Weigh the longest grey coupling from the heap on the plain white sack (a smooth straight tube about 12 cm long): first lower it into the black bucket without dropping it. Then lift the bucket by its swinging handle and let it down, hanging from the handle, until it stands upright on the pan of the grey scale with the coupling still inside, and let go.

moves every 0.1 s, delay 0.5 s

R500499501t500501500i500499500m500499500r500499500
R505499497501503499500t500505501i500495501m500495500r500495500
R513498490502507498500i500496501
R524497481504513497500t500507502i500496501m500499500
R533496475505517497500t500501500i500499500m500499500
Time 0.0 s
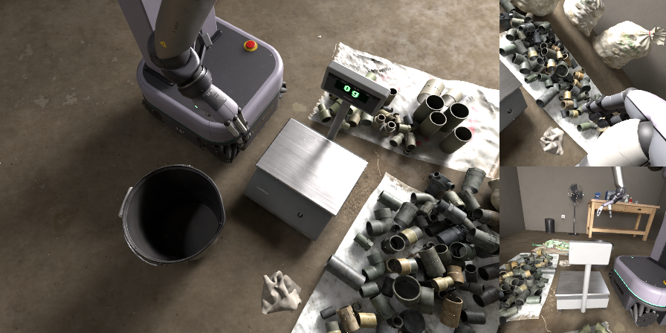C568 R484649338500600500582500442081t513490603i518589604m503590605r489590602e491537342

R539495470506520496500m500499500
R541495468507522495500i500501500
R542495468507522494500
R542495468506522494500t500499500
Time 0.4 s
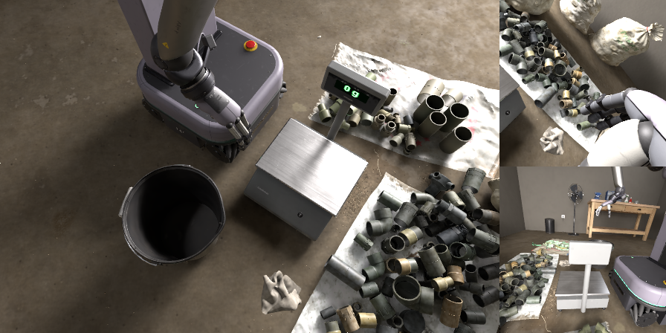C568 R488648335502600502577500437077t513495605i518584605m503585605r490585602e490535343

R542495469505522493500
R542495469505523493500
R541495469505523493500
R541495468504522493500
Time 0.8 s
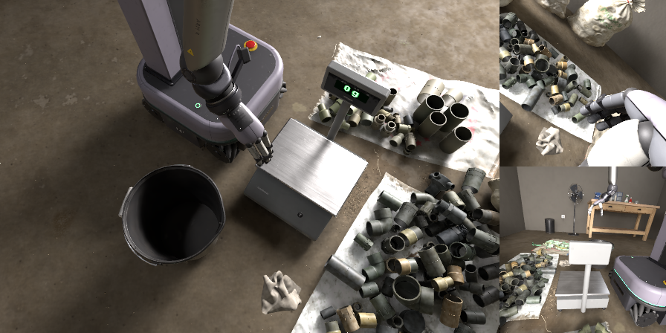C568 R501647325508599509560502420077t513495604i518585605m503585605r489585602e489531345

R541495468503522492500
R541495469503522492500
R541496470502522492500
R541496470502522492500
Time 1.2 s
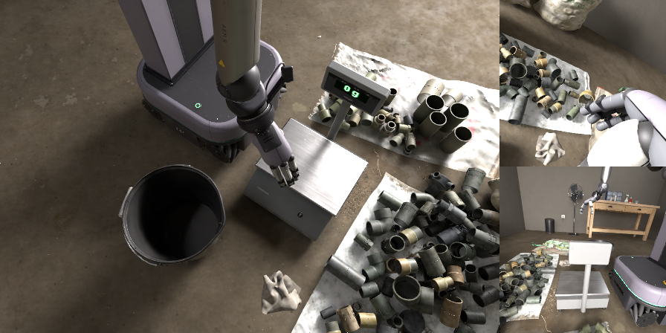C568 R515646314519597512537504407078t513494604i518584606m503585605r489585602e490531346

R542495470501523491500
R542495470500523491500
R541495470500523491500
R541495470499522491500
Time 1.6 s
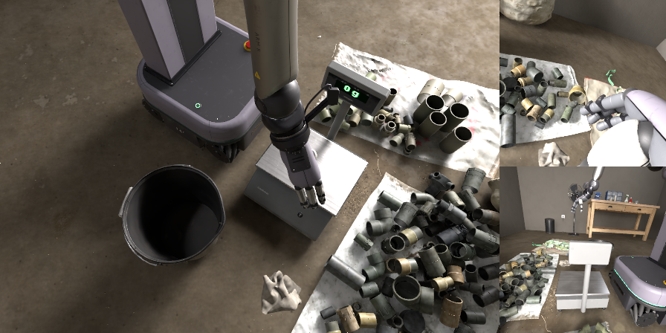C568 R530645303530595510512506401078t513494604i518584606m503585605r489585602e496535348

R541495470499522491500
R543495471498522491500
R542495476498520492500
R538496481498517493500
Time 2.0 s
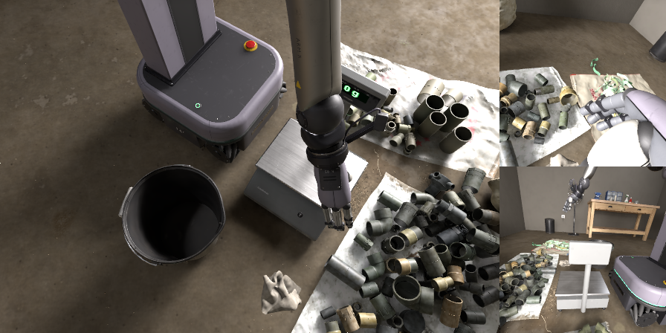C568 R544643291541591501486508401078t513494604i518584606m503585605r489585602e507544355

R526497488498512495500
R514498494
hold
hold
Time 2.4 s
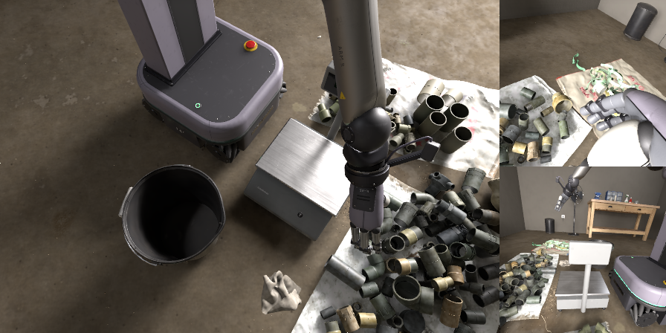C568 R557642280548587489462510408078t513494604i518584606m503585605r489585602e517563365

hold
R499499501
hold
R500499501
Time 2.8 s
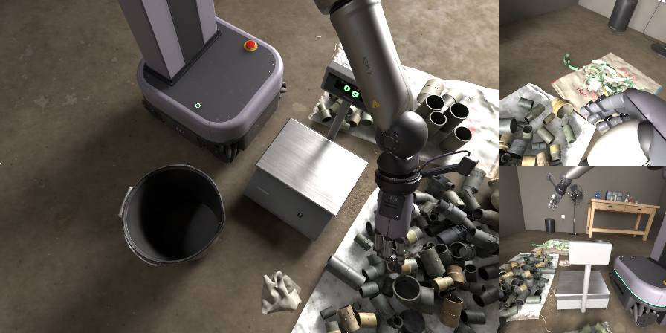C568 R564641277551585483453511413078t513494604i518584606m503585605r489585602e517573365

R500501501
R500504500e499503498
R500508500e499507498
R500512500e499511499
R500515501e500516501
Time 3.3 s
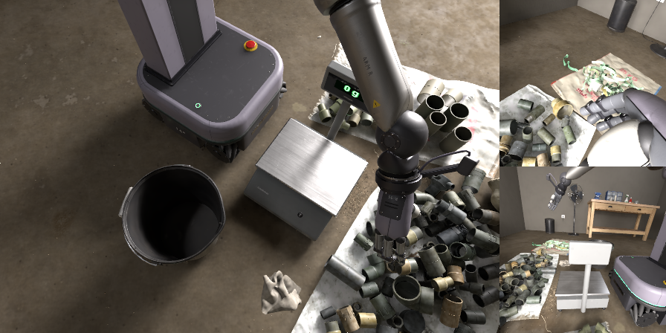C568 R564641277551584482453510413078t513494604i518584606m503585605r489585602e517573365

R500519501e500521501
R500524501e500525500
R500528501e500528500
R499531500e499531499
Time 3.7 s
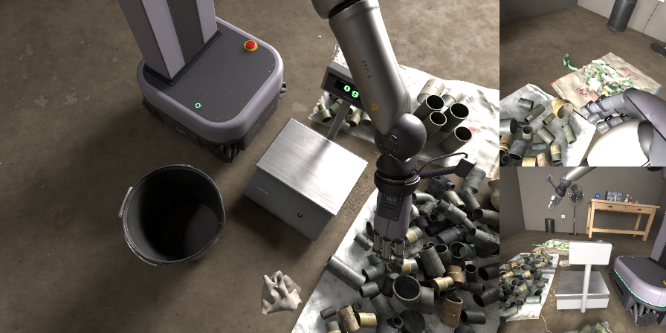C568 R564644277551584482453510413078t513494604i518584606m503585605r489585602e516576364

R499530500e499531499
R500527500e500528500
R500526501e500527500
R500525501e500527500
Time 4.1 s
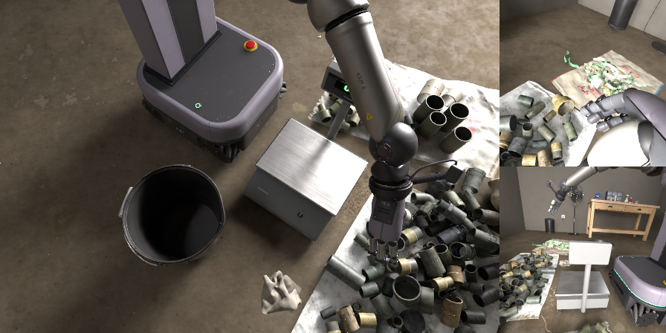C568 R564654277551584482453510413078t513494604i518584606m503585605r489585602e516584364

R500522501e500523501
R500523501e500524500
R500523501e500524500
R499523500e500524500
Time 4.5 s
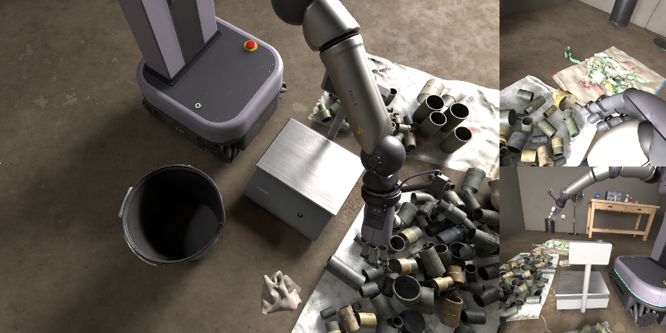C568 R564664277551584482453510413078t513494604i518584606m503585605r489585602e516594364

R499522500e500524500
R500521500e500522500
R500523501e500524500
R500522501e501524500
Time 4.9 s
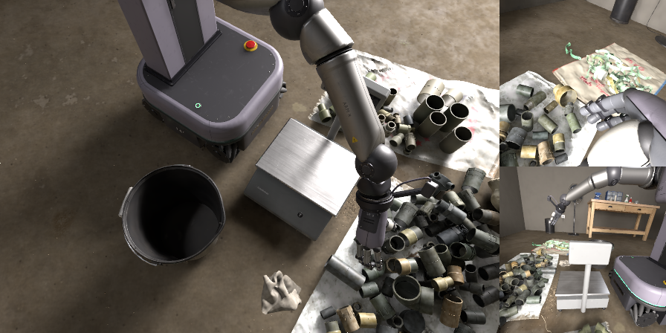C568 R564671277551584482453510413078t513494604i518584606m503585605r489585602e516602364

R500524501e500526500
R500521500e500523500
R500524501e500525500
R500522500e500523500
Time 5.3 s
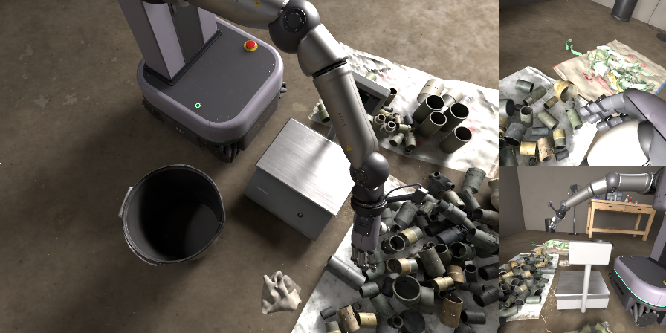C568 R564679277551584482453510413078t513494604i518584606m503585605r489585602e516610364

R500525501e500526500
R500523500e500524500
R499525500e500526500
R500526500e500527500
